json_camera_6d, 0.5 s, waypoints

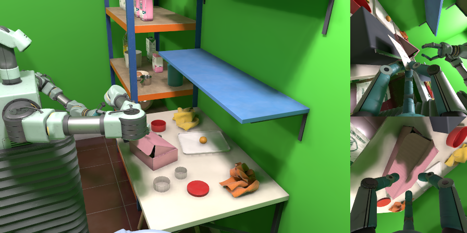R -159 73 1398, 37 66 66, 70 -66 28, 47, tips 0 -31 146, 28 16 146, -27 16 146. L -340 30 1599, 88 25 -41, 4 -89 -45, 0, tips 0 9 146, 6 -3 146, -6 -3 146. Base. Camera 846, 1 -90 -44
{"right": {"position": [-0.159, 0.073, 1.398], "rotation": [-0.616, -0.357, 0.703, 0.698, -0.661, 0.276], "gripper": 0.047, "thumb": [0.000, -0.031, 0.146], "index": [0.028, 0.016, 0.146], "middle": [-0.027, 0.016, 0.146]}, "left": {"position": [-0.340, 0.030, 1.599], "rotation": [0.479, -0.380, 0.791, 0.045, -0.890, -0.455], "gripper": 0.000, "thumb": [0.000, 0.009, 0.146], "index": [0.006, -0.003, 0.146], "middle": [-0.006, -0.003, 0.146]}, "base": [0.000, 0.000, 0.000]}

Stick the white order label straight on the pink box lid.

{"right": {"position": [-0.146, 0.097, 1.422], "rotation": [-0.615, -0.354, 0.704, 0.656, -0.725, 0.209], "gripper": 0.047, "thumb": [0.000, -0.032, 0.146], "index": [0.028, 0.016, 0.146], "middle": [-0.027, 0.016, 0.146]}, "left": {"position": [-0.340, 0.030, 1.598], "rotation": [0.478, -0.381, 0.791, 0.045, -0.889, -0.455], "gripper": 0.000, "thumb": [0.000, 0.001, 0.142], "index": [-0.003, 0.002, 0.140], "middle": [0.004, 0.002, 0.139]}, "base": [0.000, 0.000, 0.000]}
